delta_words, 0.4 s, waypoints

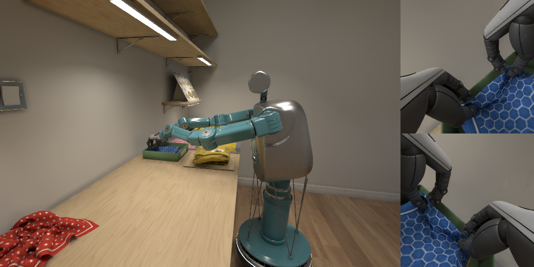R -278 388 1350, -33 94 -13, -95 -32 4, 0, tips 16 43 122, 21 58 124, 5 59 124. L -299 387 1248, -24 94 25, 88 32 -34, 1, tips 16 -43 122, 21 -57 124, 4 -59 124. Base. Camera 1220, 0 22 98, 100 -1 0

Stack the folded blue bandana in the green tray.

R left 2 down 2 tipaway 0 close 1t500506498i499495498m500498499 L left 2 down 3 tipaway 0 close 1t500495498i499505499m500501500 B500500500
